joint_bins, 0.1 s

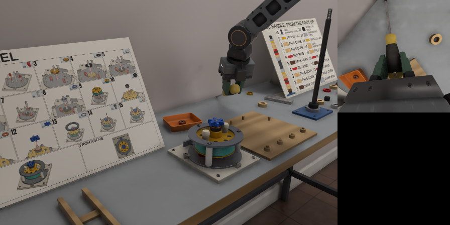R joints -1 40 91 -17 35 -133, 616 -21 831, 26 -16 -95, -54 -84 0, 32. Torso joints 425. Base. Camera 57 778 1119, 68 -63 -36, -68 -73 -1

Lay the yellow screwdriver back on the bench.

128 134 126 134 129 124 74 128 128 128 128
